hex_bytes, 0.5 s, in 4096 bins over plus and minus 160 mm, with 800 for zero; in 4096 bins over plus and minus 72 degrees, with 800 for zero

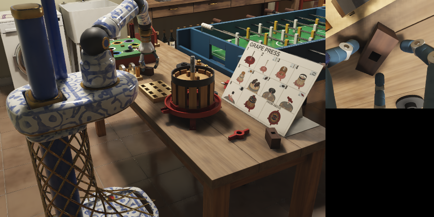R -117 661 1880, -1 100 0, 50 0 87, 72, tips 0 -44 147, 38 22 146, -39 22 147. Base. Camera 707, -2 45 89, 100 4 0

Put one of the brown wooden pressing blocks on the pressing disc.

7FF80484F8068008009778008768007B37DA7FB8547D6803800800800
